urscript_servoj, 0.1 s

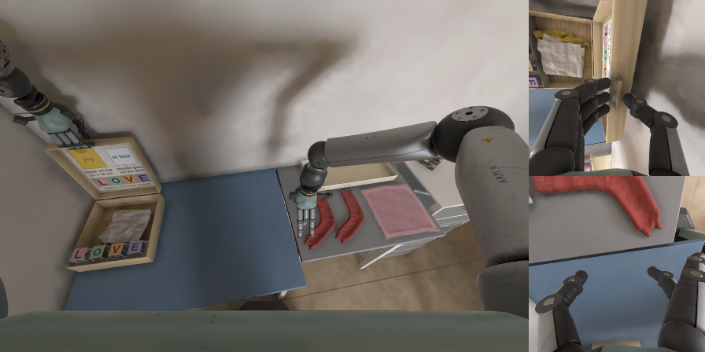R joints 88 25 -124 93 -53 0 -29, 499 -136 948, -3 6 -100, -99 -11 3, 90, tips 0 -54 145, 23 99 132, 0 53 146, -23 103 129. L joints 102 46 -114 30 -77 19 -96, 645 621 1191, 20 3 -98, 97 14 20, 17, tips 0 18 144, 23 -17 146, 0 -17 146, -23 -17 146. Torso joints 933. Base. Head 0 52. Camera 132 2 1653, 61 0 -79, 0 -100 0
servoj([1.5422, 0.4407, -2.1659, 1.6224, -0.9210, -0.0035, -0.5096]) # right
rq_move(74) # right
set_thumb([0.000, -0.054, 0.145]) # right
set_index([0.023, 0.099, 0.132]) # right
set_middle([0.000, 0.053, 0.146]) # right
set_ring([-0.023, 0.103, 0.129]) # right
servoj([1.7724, 0.8103, -1.9856, 0.5154, -1.3430, 0.3300, -1.6793]) # left
rq_move(220) # left
set_thumb([0.000, 0.018, 0.144]) # left
set_index([0.023, -0.017, 0.146]) # left
set_middle([0.000, -0.017, 0.146]) # left
set_ring([-0.023, -0.017, 0.146]) # left
set_torso([0.933])
set_base([0.000, 0.000, 0.0000])
set_head([0.0004, 0.9087])

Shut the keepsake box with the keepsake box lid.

servoj([1.5426, 0.4406, -2.1657, 1.6233, -0.9214, -0.0040, -0.5087]) # right
rq_move(73) # right
set_index([0.023, 0.103, 0.128]) # right
servoj([1.7726, 0.8170, -1.9861, 0.5264, -1.3390, 0.3288, -1.6745]) # left
rq_move(226) # left
set_thumb([0.000, 0.017, 0.144]) # left
set_index([0.023, -0.015, 0.146]) # left
set_middle([0.000, -0.015, 0.146]) # left
set_ring([-0.023, -0.015, 0.146]) # left
set_base([0.000, 0.000, 0.0005])
set_head([0.0004, 0.9102])
